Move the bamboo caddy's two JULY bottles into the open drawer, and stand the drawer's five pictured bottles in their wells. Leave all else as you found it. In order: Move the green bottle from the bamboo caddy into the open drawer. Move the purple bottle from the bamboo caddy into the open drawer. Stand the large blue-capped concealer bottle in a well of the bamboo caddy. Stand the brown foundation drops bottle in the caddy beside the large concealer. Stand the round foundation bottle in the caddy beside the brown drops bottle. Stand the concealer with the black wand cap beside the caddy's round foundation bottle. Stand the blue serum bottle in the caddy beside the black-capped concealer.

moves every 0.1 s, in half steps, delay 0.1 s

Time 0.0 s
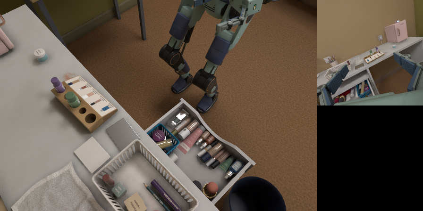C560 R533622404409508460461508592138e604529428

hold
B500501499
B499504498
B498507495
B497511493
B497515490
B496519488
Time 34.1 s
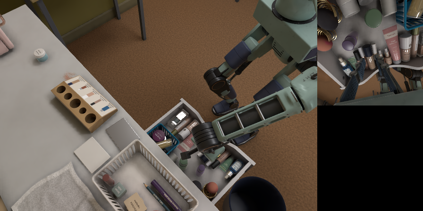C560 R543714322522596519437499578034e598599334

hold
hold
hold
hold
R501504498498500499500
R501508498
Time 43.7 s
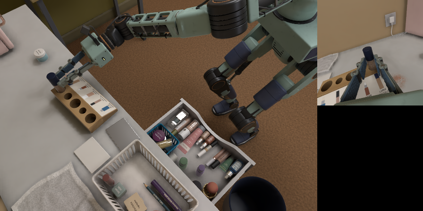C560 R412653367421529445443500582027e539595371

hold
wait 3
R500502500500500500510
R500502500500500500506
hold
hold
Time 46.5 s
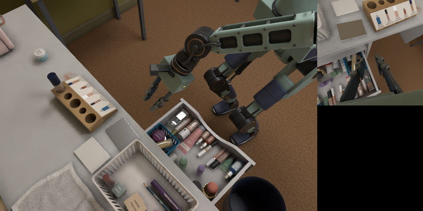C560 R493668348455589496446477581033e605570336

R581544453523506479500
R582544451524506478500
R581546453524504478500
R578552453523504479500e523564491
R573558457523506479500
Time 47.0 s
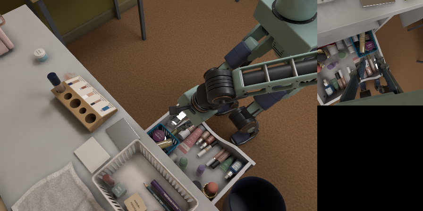C560 R515680335473595519444469577033e616585333

R566568462523504479500
R554580468522504481500
R544590474521504483500
R535590480518504483500
R521582490514502485500
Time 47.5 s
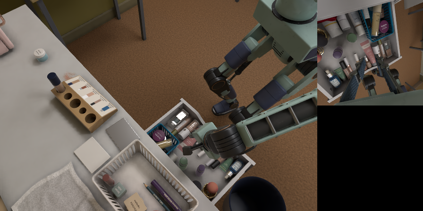C560 R530699326489591539442462572033e612601332

R509568497510502488500
R501548503507502493500
R497530505503500495500
R496514502
R497504501
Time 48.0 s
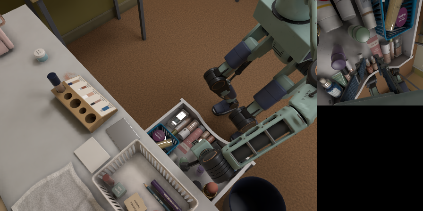C560 R533715326498587549439460569033e599614335

R500500500
hold
R500500500500502500490
R499504502500506500500
R497510505499506502500
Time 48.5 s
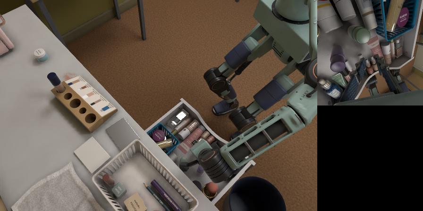C560 R532715326499587549439461569030e599615335

R497512505
R498510503498502499500
R496508502
R496508502500500500500
R498510503
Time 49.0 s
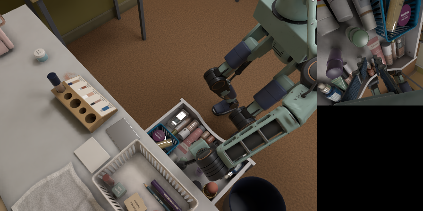C560 R532718327501588548442461572023e597616336

R497510505
R497510505
R498510503
R498510503
R499508502
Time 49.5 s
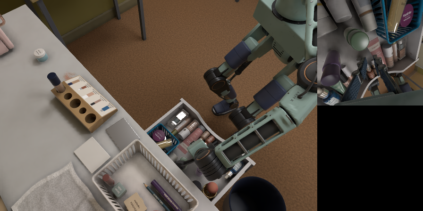C560 R531720328500588548442461571023e596618337

R501506498
R503504495
R505502492
R505502492
R507502493
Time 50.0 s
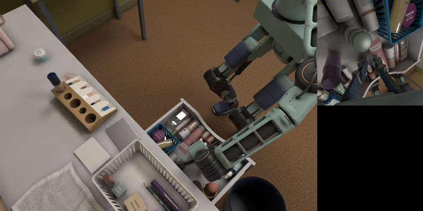C560 R532722327500588548442461571023e595619337

R508502491
R508500491
R508500495
R509500501
R509502504
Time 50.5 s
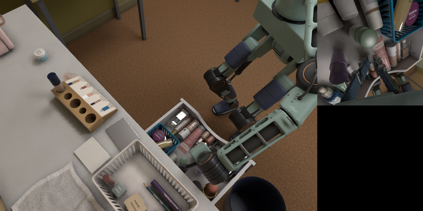C560 R533722326500588548442461571022e596619337

R507502507
R509500508
R509500508
R510502507
R509502508
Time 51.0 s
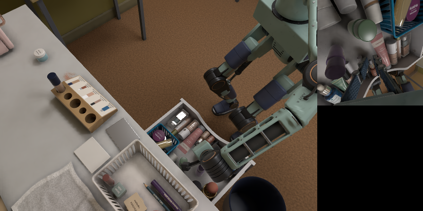C560 R536722327500588548442461571022e600618336

R509502508
R509502508
R510502507
R500500500
R495500497
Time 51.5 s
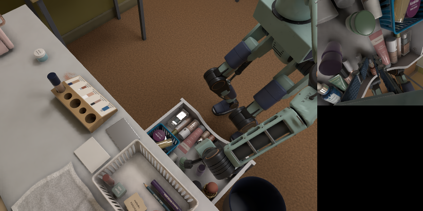C560 R538722329500588548442461571022e603617335

hold
hold
hold
hold
hold
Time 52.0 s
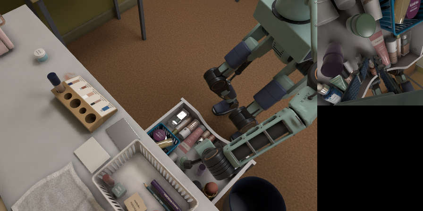C560 R537722329500588548442461571023e602617336

hold
hold
R501502498
R501502496500498500500
R500502493500496500500
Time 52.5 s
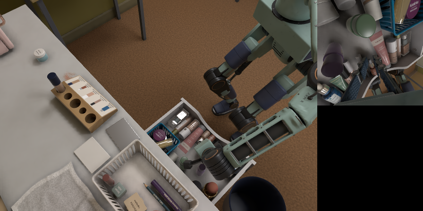C560 R537722329500588548441461571022e602617336

R503502492500496500500
R504502493
hold
hold
hold
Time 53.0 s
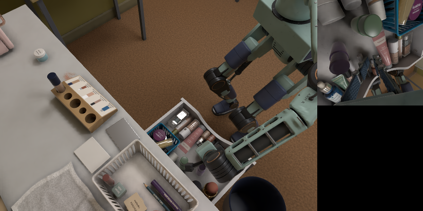C560 R538722327499588548440461570022e602617336

hold
R500498500
R500496500500498500500
R500496500500496500500
hold
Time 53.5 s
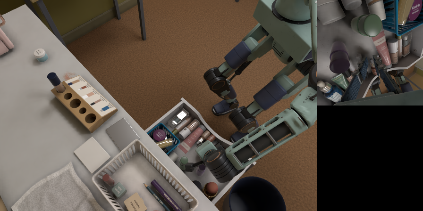C560 R538721327499588548439461569023e602617335

hold
hold
R501500503
R499502504
R501502506
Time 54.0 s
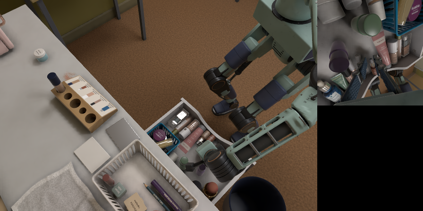C560 R538721327498588548439461569023e603617335

R505502508
R507500507
R507500507
R508500505
R509500508
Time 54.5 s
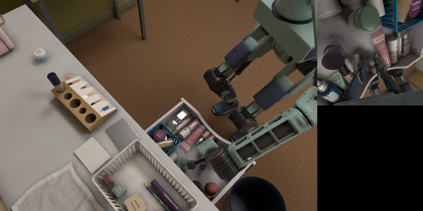C560 R539722329498588548439461569023e605616335

R509500508
R507500507
R507502504
R503502502
hold
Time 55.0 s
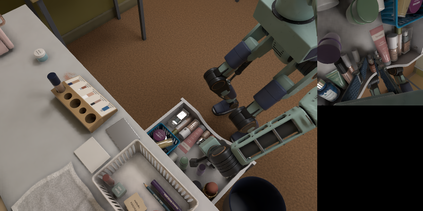C560 R541722331498588548439461569023e608615335

hold
R499502502
hold
R499502502
hold
hold
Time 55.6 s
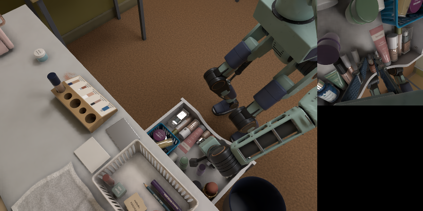C560 R541722331498588548439461569023e608616335

hold
R500500500500500500489
hold
hold
hold
hold
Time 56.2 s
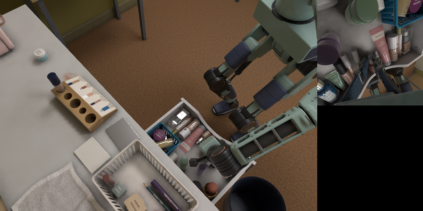C560 R541722331498588548439461569017e608616335

R500500500500500500494
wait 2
R498482496
R497462491499500502500
R493444493491500506500
R488434497484498513500
R483426503476496518500
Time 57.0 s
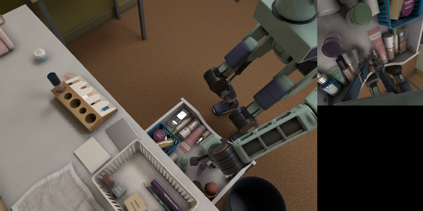C560 R540715330497589545439462570017e611610333

R480422506472494520500
R475418510471494522500e557422504
R471420512471494522500
R460418514471494522500
R448418521474496521500
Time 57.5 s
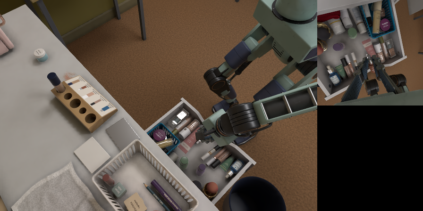C560 R534694331477595519442471576017e627588334

R436424528475498520500e487426513
R426432533478498519500e466438511
R418434535479498517500e452444512
R419438533480496516500e445454512
R416438534482496517500e443464511
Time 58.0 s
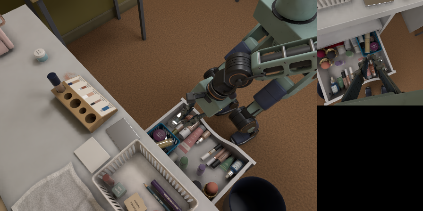C560 R516674339460592496444479580017e621568337

R416440534482498517500e444474509
R418440535480498516500e441482509
R415438535480498516500e439488510
R414442532480496516500e438496507
R413446531482496517500
